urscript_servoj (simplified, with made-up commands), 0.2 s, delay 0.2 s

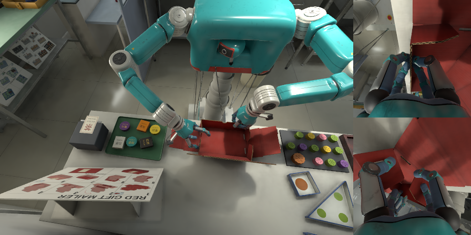R joints 62 57 -66 96 -72 53 40, 483 -149 34, 1 63 -78, -100 3 1, 71, tips 0 -48 123, 13 0 123, 0 36 127, -56 0 123. L joints 88 35 -83 100 -87 68 126, 415 25 52, -4 -21 -98, 71 68 -17, 1, tips 0 5 121, 9 0 122, 0 -10 122, -5 0 123. Torso joints 381. Base. Camera 815 -180 732, -52 -9 -85, -11 99 -4
right: servoj([1.0872, 1.0022, -1.1538, 1.6756, -1.2586, 0.9286, 0.7068])
right: rq_move(111)
right: set_thumb([0.000, -0.048, 0.123])
right: set_index([0.013, 0.000, 0.123])
right: set_middle([0.000, 0.036, 0.127])
right: set_ring([-0.056, 0.000, 0.123])
left: servoj([1.5323, 0.6180, -1.4414, 1.7516, -1.5226, 1.1873, 2.1942])
left: rq_move(252)
left: set_thumb([0.000, 0.005, 0.121])
left: set_index([0.009, 0.000, 0.122])
left: set_middle([0.000, -0.010, 0.122])
left: set_ring([-0.005, 0.000, 0.123])
set_torso([0.381])
set_base([0.000, 0.000, 0.0000])

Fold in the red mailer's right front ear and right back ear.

right: servoj([1.2550, 0.8862, -1.2798, 1.6955, -1.4463, 1.0007, 0.9970])
right: rq_move(114)
right: set_thumb([0.000, -0.047, 0.123])
right: set_middle([0.000, 0.037, 0.127])
right: set_ring([-0.057, 0.000, 0.123])
left: servoj([1.5282, 0.6129, -1.4471, 1.7455, -1.5237, 1.1883, 2.1935])
left: rq_move(255)
left: set_thumb([-0.002, -0.022, 0.096])
left: set_index([-0.021, 0.000, 0.099])
left: set_middle([-0.005, 0.024, 0.092])
left: set_ring([0.036, 0.000, 0.067])
set_base([0.000, 0.000, -0.0002])
